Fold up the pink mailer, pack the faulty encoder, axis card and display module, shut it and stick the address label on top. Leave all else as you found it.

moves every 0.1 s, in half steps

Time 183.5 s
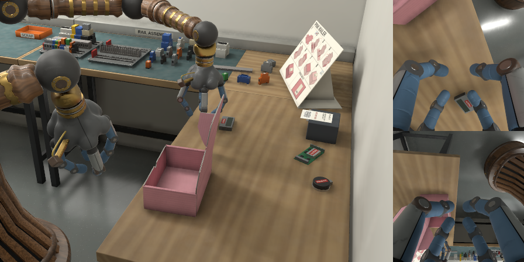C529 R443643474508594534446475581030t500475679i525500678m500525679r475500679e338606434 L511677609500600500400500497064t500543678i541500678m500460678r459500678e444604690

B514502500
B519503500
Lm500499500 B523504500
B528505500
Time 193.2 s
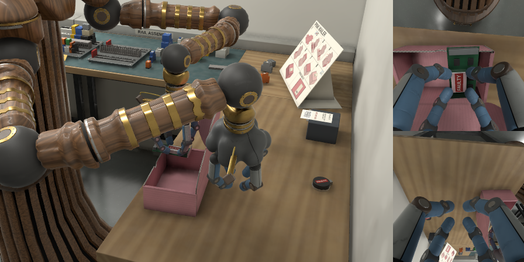C529 R527643462508594534446475581030t500475679i525500679m500525679r475500679e422606422 L489678550500600500447500585043t500533678i530499678m500471679r469501677e534605644

L548550491e499524512
L539564494e497538510
L515570498i496504499m498504498r502498500e496542501
L502572501e496538499
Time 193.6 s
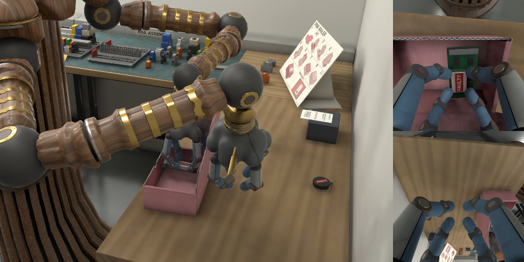C529 R527643462508594534447475581030t500475679i525500679m500525679r475500679e422606422 L497693549499600500447499585040t500531678i529501678m500472678r469501677e534612646

L498568501
L499552504t500498500i496498499m500503499r503500499
L499534502m501502499
L499516502t500501502i501497502m501499502r499501502
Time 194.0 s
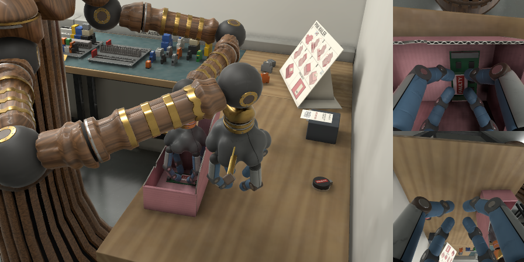C529 R527643462508594534446475581030t500475679i525500679m500525679r475500679e422606422 L497702549500600500447500585034t500528677i524501677m499475676r474500675e533618645

L499498502t500499501i500499502m501500502r498500503
Lt500498501i499500502r497500504
Lt500496501i496500501m500503501r499500503
Lt500496500i495500500m500504500r500500502
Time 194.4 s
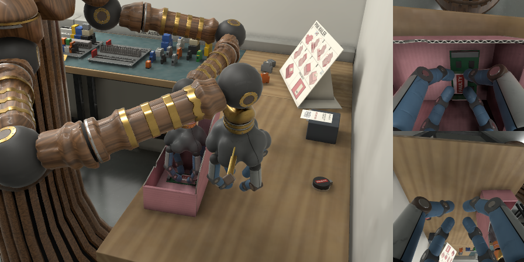C529 R527643462508594534447475581030t500475679i525500679m500525679r475500679e422606422 L497702549500600500447500585032t500526679i524500679m500475679r475500677e533618645

L497502503t500496500i495500500m500505500r501500502
Lt500501500i501500500m500499500r499500502
L495510503t500508501i511500500m500490500r492500502
L495520505499500502500t500514500i520500499m500482499r483500502
